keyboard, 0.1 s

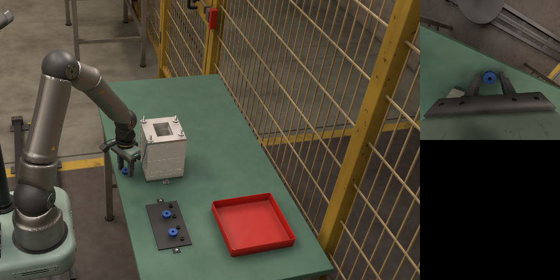R -186 1266 1423, 0 100 0, -73 0 68, 42. Base. Camera 1281, 6 61 79, 100 -10 0

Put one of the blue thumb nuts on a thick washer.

> x40
